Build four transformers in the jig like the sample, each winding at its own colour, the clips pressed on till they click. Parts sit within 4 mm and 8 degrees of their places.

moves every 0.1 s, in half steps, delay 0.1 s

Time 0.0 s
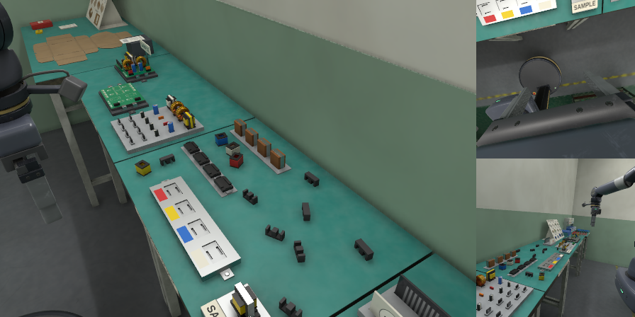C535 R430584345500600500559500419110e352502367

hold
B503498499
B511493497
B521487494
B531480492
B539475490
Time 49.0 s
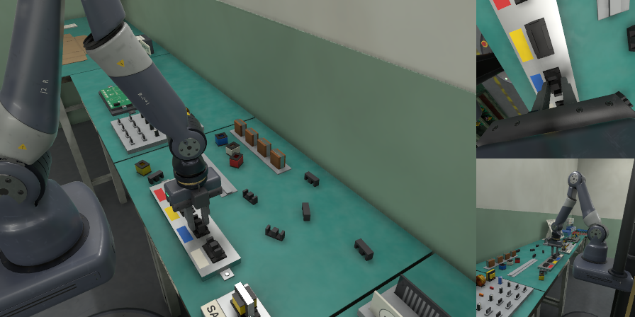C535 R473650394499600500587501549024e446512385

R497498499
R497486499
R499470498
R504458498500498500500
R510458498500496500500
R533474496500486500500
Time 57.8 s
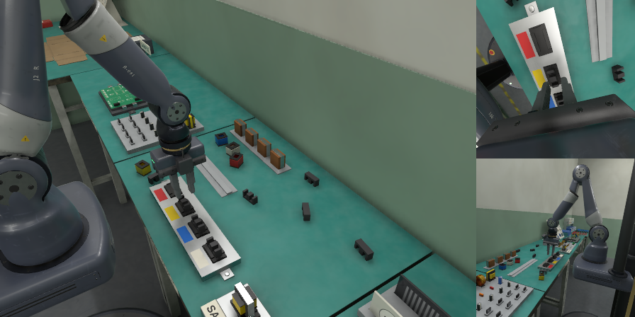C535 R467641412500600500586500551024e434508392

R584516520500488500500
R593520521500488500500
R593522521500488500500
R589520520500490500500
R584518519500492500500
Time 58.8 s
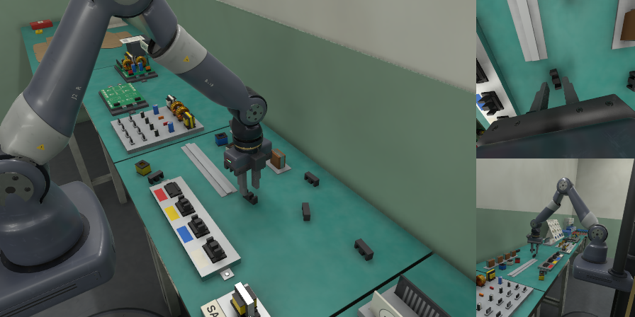C535 R503649421500600500578500562029e456523398

R499498498500500500500
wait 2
R497514499
R497530499
R499530498
R500520500
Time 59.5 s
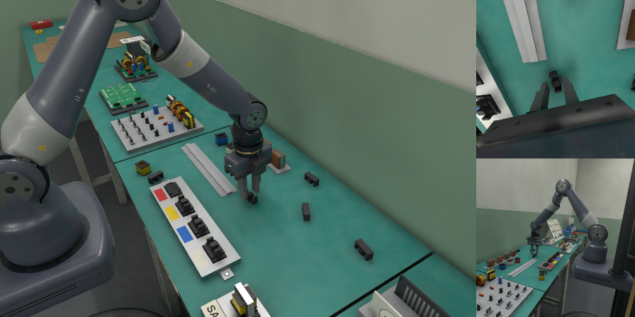C535 R503654421500600500578500562029e459526400

R499508498
R499502498
hold
R500498500500500500471
hold
hold
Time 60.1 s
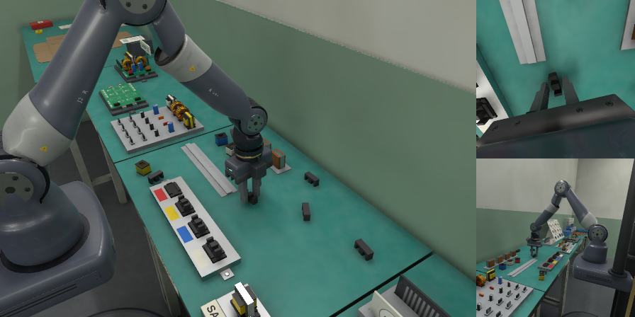C535 R503655421499600500578500562021e460526400

hold
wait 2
R497498499
R496488500
R486476502498500501500
R459468512497504503500
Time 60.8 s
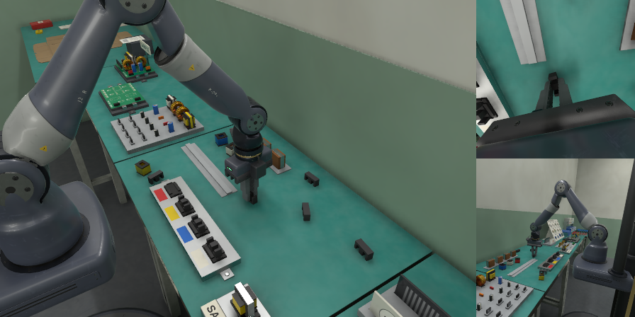C535 R502653421500600500578500562014e458525400

R430468524496510506500
R411476531495512509500
R402484532493512510500
R400488536495512509500
R400492536495510509500
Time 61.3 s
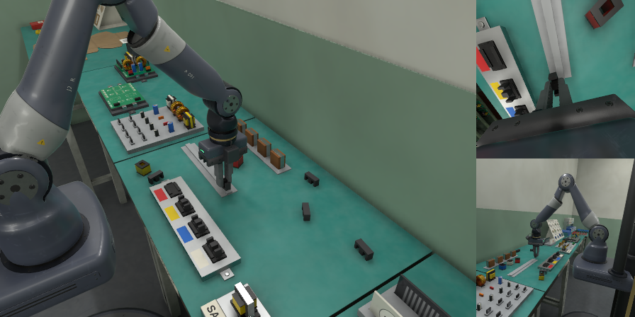C535 R481647429493600495584508554014e445518405

R405496533497508508500
R417498530498506505500
R439498521499504503500
R464498512499502503500
R483498506
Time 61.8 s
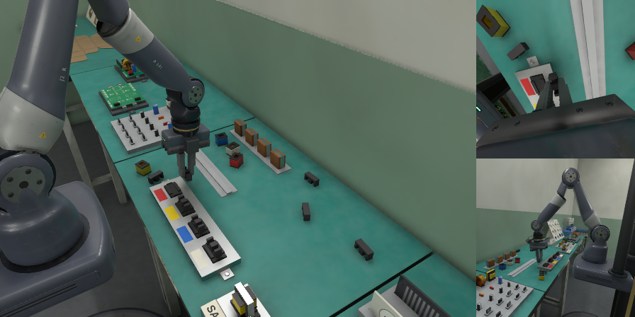C535 R459646437488599493586514549014e436515409

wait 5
R501500497
hold
hold
hold
R489500481
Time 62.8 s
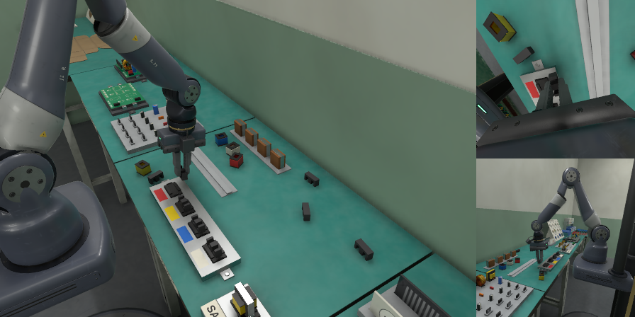C535 R458646437488599493586514549014e436515410

R480500465
R477502460
R479504464
R485506476
R492506488
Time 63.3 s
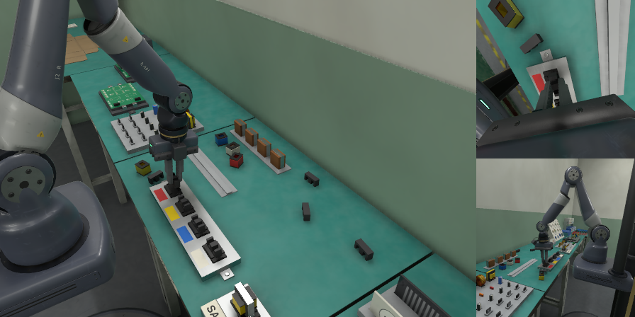C535 R453647429488599493586514549014e435513406

R497508495
R499506498
R503504501
R505502502501500497500
R502502499507500486500
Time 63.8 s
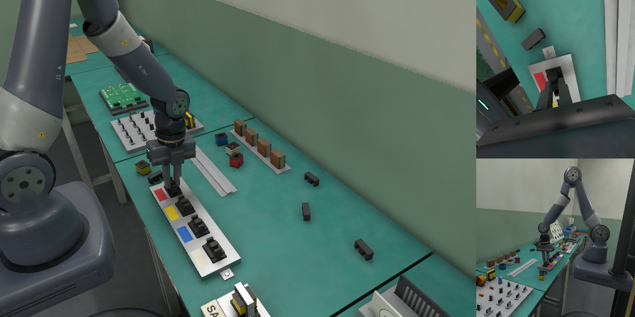C535 R453649428488599493586514549014e436514407

R497502497513500476500
R497502499512500483500
R499502498
hold
hold
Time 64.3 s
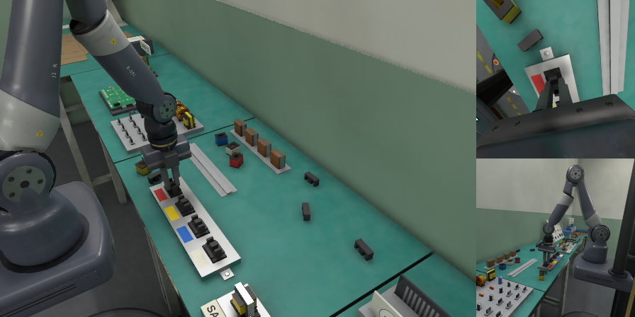C535 R453650428500600500587500549014e433512406

R499502498500500500510
hold
hold
hold
R499496498
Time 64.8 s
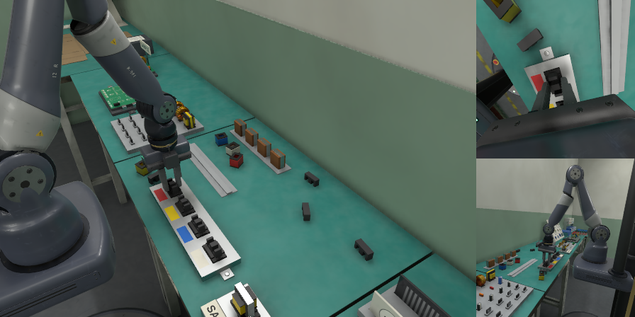C535 R453650428500600500587500549024e433512406

R499486498
R500474500
R501460502
R503456507
R516470530500502500500
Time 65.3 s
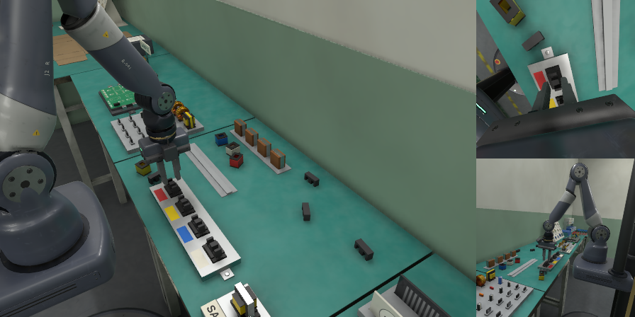C535 R453642429500600500587500549024e428508401

R528490555500506500524
R537504575500506500500
R541508584500506500500
R544510590500506500500
R545510592500506500500
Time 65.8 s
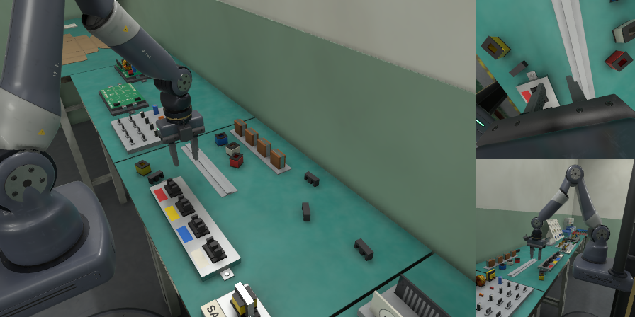C535 R463642450500600499590501544048e433515412

R545512592502506499500
R544512590502506499500
R544510590502506499500
R543508588502506499500
R541506583
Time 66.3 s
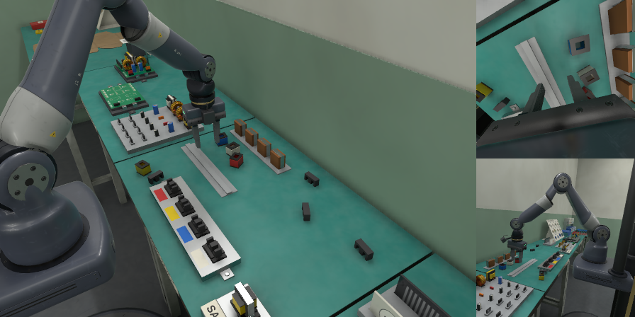C535 R476646475500600499592500539048e440528426

R536506574500502500500
R526502552
R517500532502502499500
R509498514
hold
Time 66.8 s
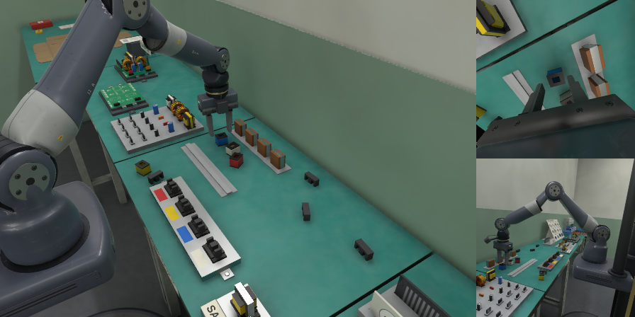C535 R482647489500600499593501538048e444538433

hold
hold
hold
R498496496
hold
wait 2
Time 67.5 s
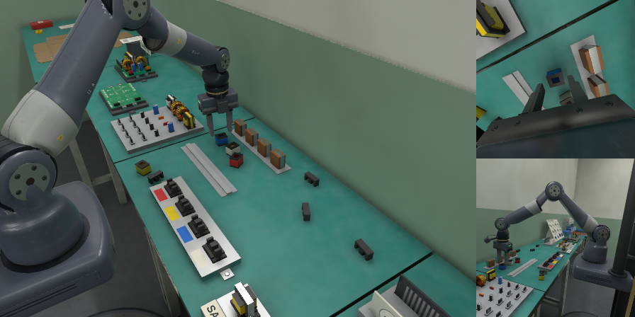C535 R482647488500600500593500538048e444537433

R499514498
R499530498
R500530500
R499520498
R499508498
hold
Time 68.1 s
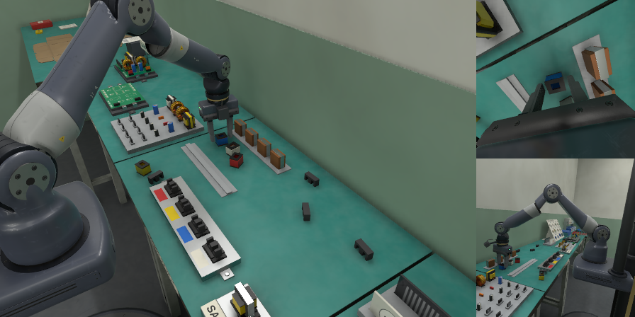C535 R482653489500600499593500538048e445541435

hold
R498498496500500500460
R498498496500500500460
R499498498500500500460
R499498498500500500465
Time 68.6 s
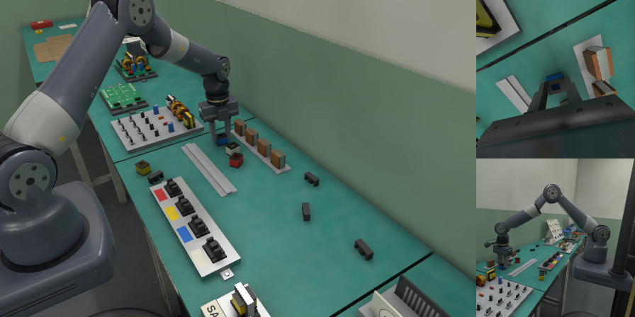C535 R482653489500600499593500538034e445541435

R501496497
R500486496
R500472491
R498456472502498504500
R496444449503498505500
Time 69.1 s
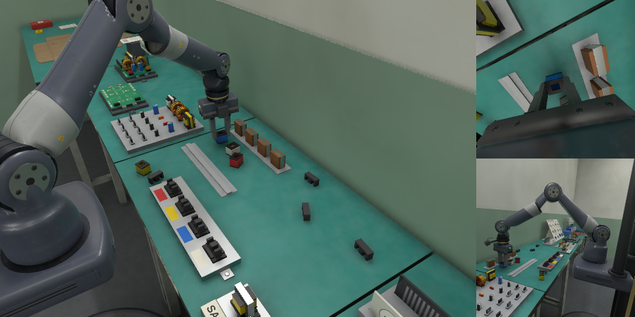C535 R482648486499600500592501538034e444537432

R495450423503496505500
R496464407503494505500
R497476398503494507500
R496484396502496508500
R495490399502496508500
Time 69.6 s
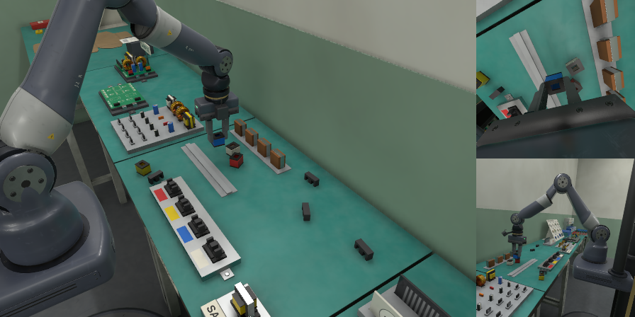C535 R481639462493600503591505542034e443522415

R494494397502494508500
R496496396502494508500
R496498396501496506500
R497500398503496505500
R496502396503496505500
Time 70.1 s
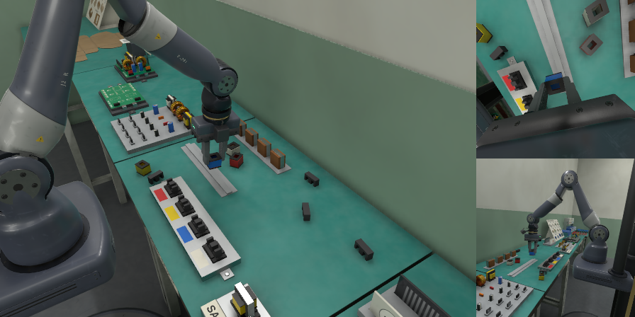C535 R480638433486599505588510547034e444515400

R496504396501496506500
R497504398500496504500
R497502404500496504500
R496502416
R497502437
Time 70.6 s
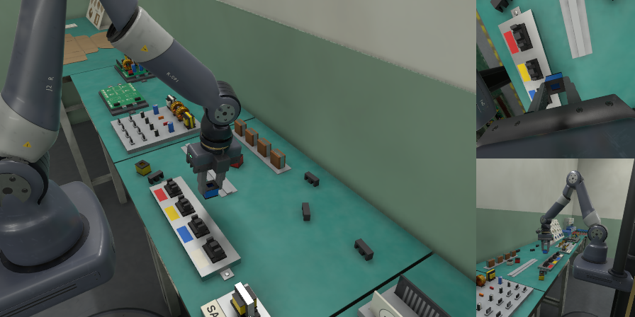C535 R479639407481598506586514549034e445512387

R498500463498500501500
R499498483
R499498494
hold
hold
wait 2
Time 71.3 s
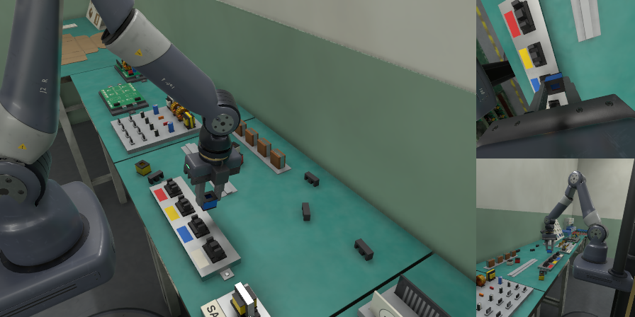C535 R479639402481598505586514549034e445511385

R500500500
hold
R498500501
R498500501
hold
R498500496
R492500482
R483500468
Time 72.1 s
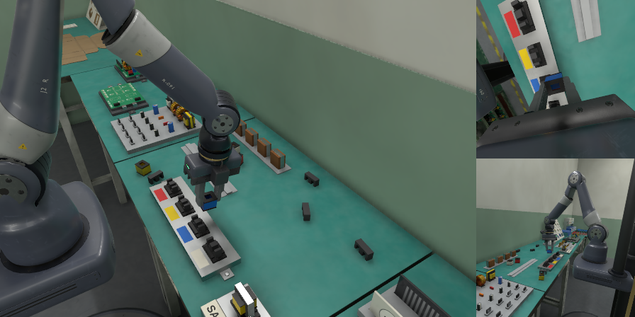C535 R478640401481598505586514549034e445511385

R480502465
R479504470
R485506478
R492508488
R497508497
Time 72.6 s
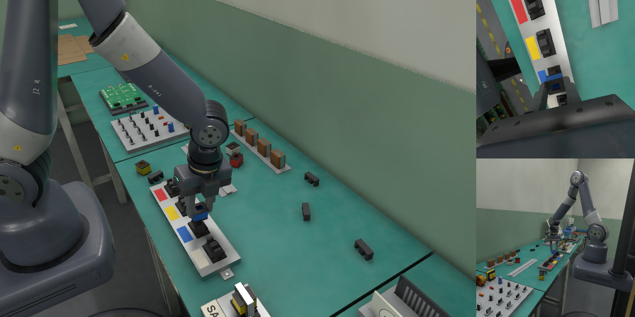C535 R474641394481598505586514549034e444510382

R499506498
R501504497
R500502496
R498502496
R497502497499500498500
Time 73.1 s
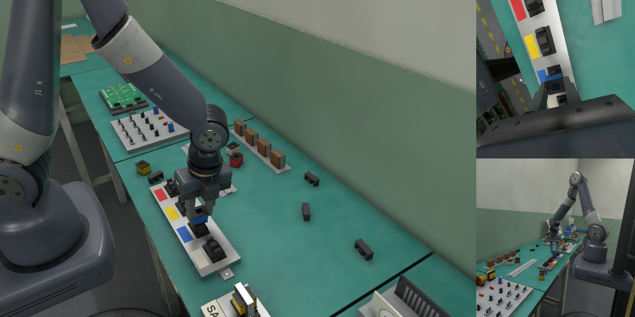C535 R474643394481598505586514549034e445511382

R495502498497500488500
R496502500495500480500
R496502502494500477500
R496506502494500477500
R496514502496500486500
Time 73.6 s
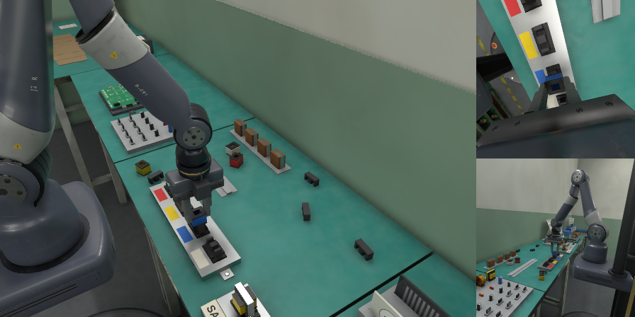C535 R473644394498600500587502549034e440509383

R498518501
R499512498
R499504498
hold
R499502498500500500500
R499502498500500500510
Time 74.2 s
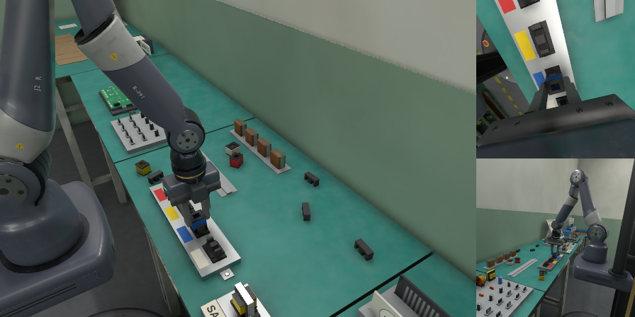C535 R473646394499600499587501549034e442510384

hold
hold
hold
R500496500
R500486500
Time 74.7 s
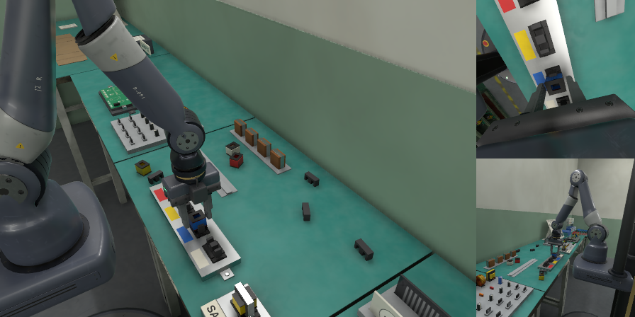C535 R473647394499600499587501549044e442510384

R500476500
R499466503500502500500
R502462508500506500500
R506476523500514500500
R512494541500522500500
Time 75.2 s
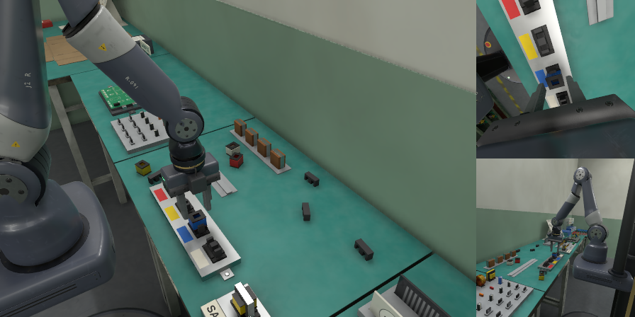C535 R473639395500600499589501546044e435506383

R518502553500528500500
R519506560500532500500
R521508563502534499500
R521510565502536499500
R521508565500534500500
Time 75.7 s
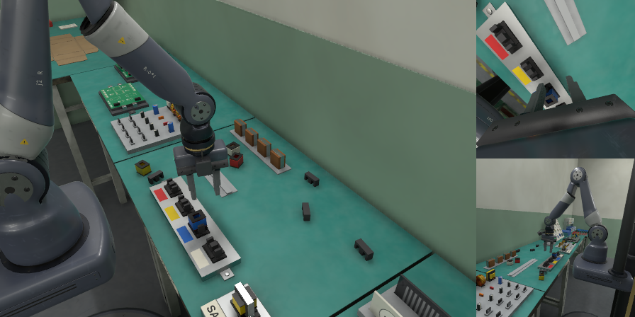C535 R478640411500600499598500518044e439510392

R520508568500534500500
R521510570502534499500
R522512571502534499500
R525510572502536499500
R524510575502534499500
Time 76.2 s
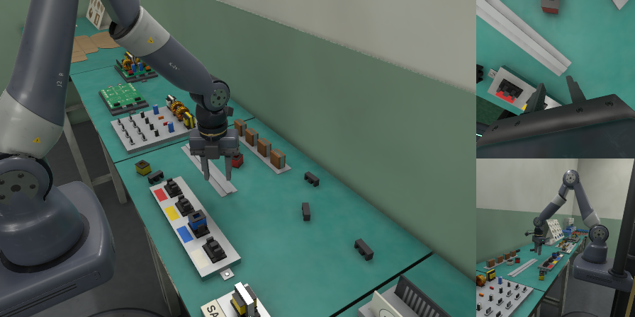C535 R484643431500600499599500485044e445517403

R527510582503534501500
R528510584501534502500
R527510582500528500500
R524508575501520497500
R516502554502512499500
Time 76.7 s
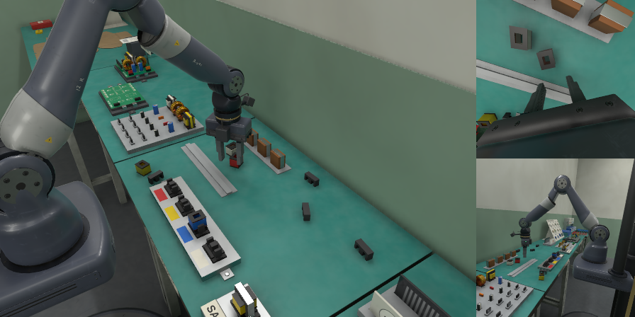C535 R492647453499600499590500457044e450527416

R511500533
R504500514502502499500
R502498504
hold
hold
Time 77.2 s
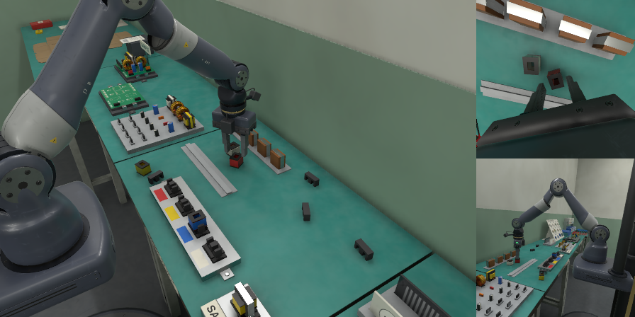C535 R494647460500600500588500453044e450529418

hold
hold
R498498496
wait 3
R498512496
R498526496
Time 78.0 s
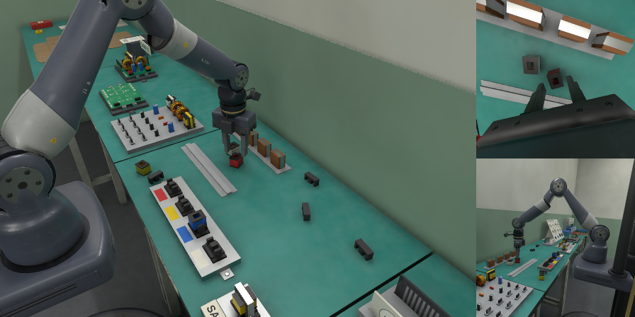C535 R494647460500600500588500453044e451529418

R498526496
R499518498
R499508498
R499502498
hold
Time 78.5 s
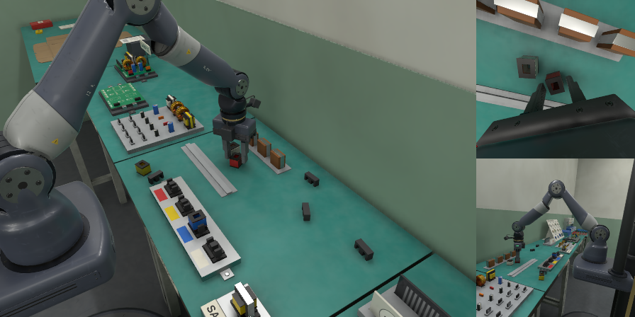C535 R494653459500600500588500453044e452532420

R499498498500500500460
R499498498500500500460
R499498498500500500460
R499498498500500500466
hold
hold
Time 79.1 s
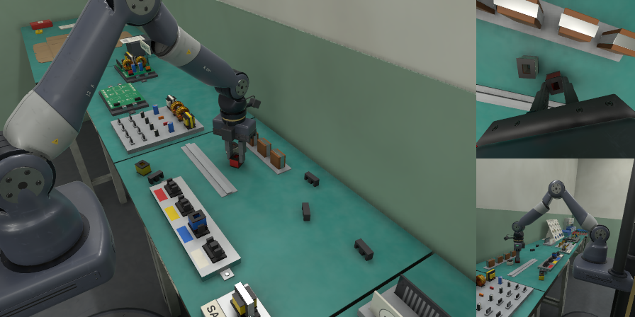C535 R494652460500600500588500453028e452532420

R498494496
R496482495500502500500
R486472489497508499500
R472468478493518499500
R460468466490524498500
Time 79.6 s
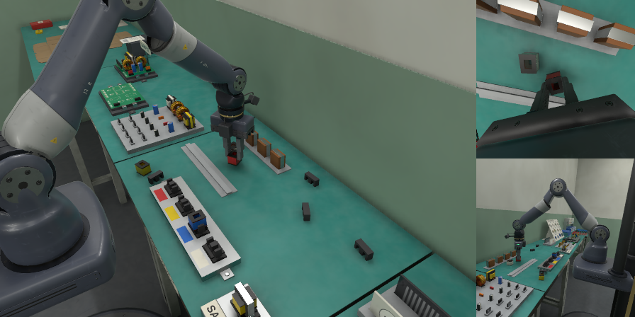C535 R491648457500600497585498447028e449528418

R453472460490528498500
R449478456488532499500
R446482455489532501500
R443482454489530501500
R440484451489532501500
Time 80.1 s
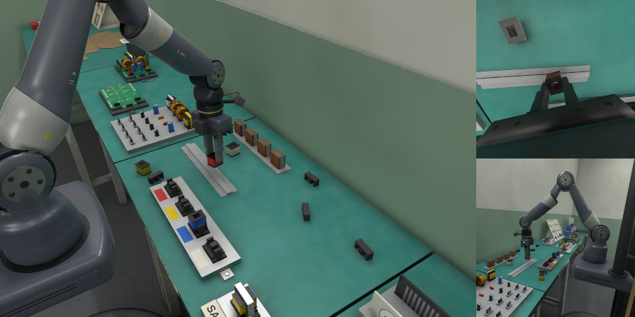C535 R477642445499599487566491426028e440519413

R437486450490530502500
R435488451492526502500
R446490459495518503500
R465492472496508502500
R482496484498504501500
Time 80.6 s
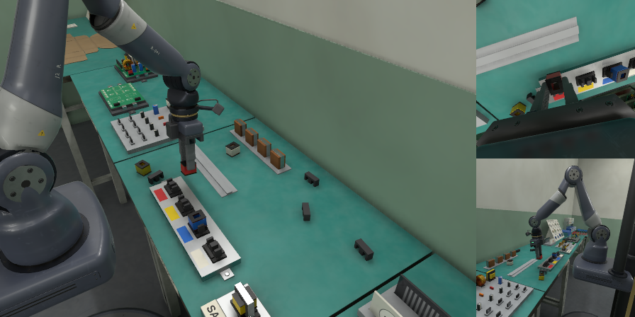C535 R462639434495598481550486414028e433513408

R493498494
hold
hold
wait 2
R486500489499500503500
R471500480497500503500
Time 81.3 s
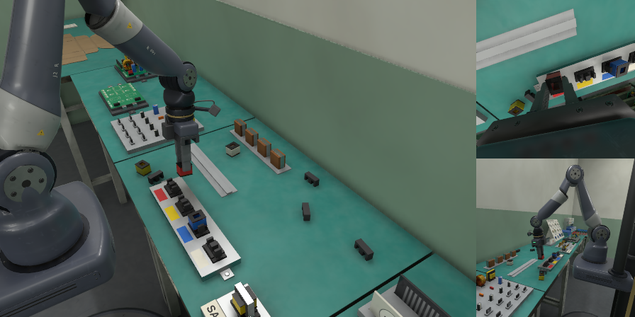C535 R460639433494598481549486414028e432512407

R466502478
R471504480
R482506484
R490506493
R497506497
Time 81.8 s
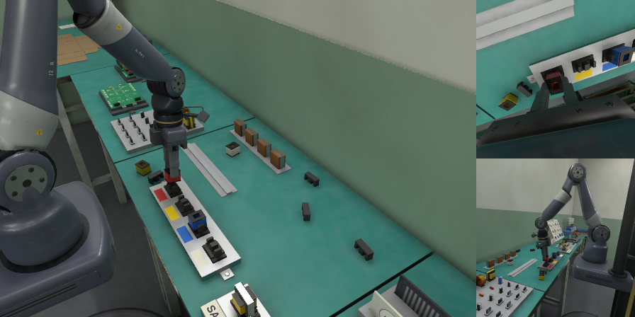C535 R454640429493598480549486414028e430511406

R499506498
R498504501
R496502502
R497502499
R496502495
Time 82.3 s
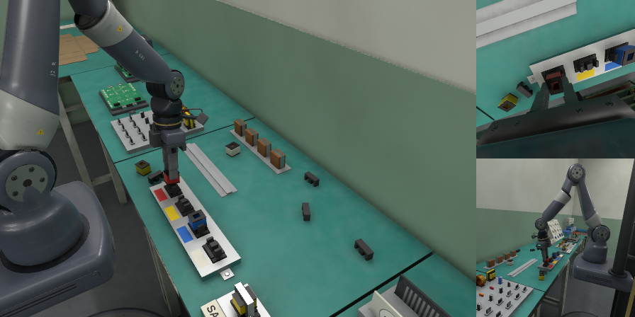C535 R453642429493598480550486414028e430512407

R497502495510500498500
R500502496522500494500
R499502494526500494500
R499506494523500494500
R500514496514500496500
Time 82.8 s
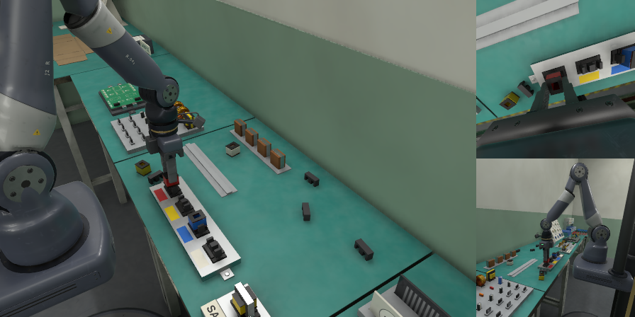C535 R453643428498600497549498413028e429509402

R499518498
R499512498
hold
hold
hold
R499500498500500500510
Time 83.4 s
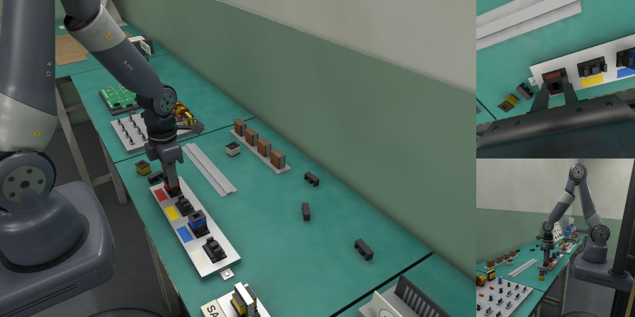C535 R453646428498600498549500413028e430510403

hold
hold
hold
R500492500
R500478500
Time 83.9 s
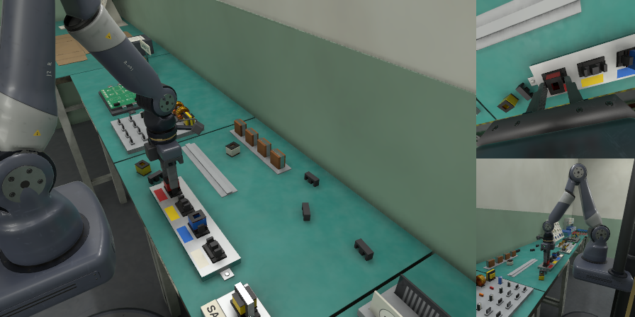C535 R452645428498600498549499413038e430510403

R498466501
R493458503500496500500
R478468519502490499500
R456494543502480499500
R440514561500472500510
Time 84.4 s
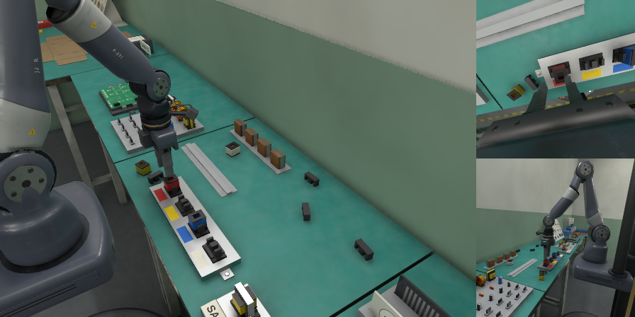C535 R447638433499600499556500417038e422506400

R432524571502470499500
R430528572502472499500
R432528567502476499500
R446524554502482499500
R464518537503490501500
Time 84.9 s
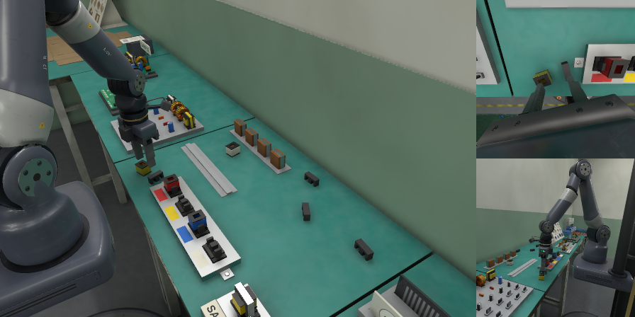C535 R431644450500600499573499432048e418510412

R482508519
R494502505
R498500501500500500500
hold
hold
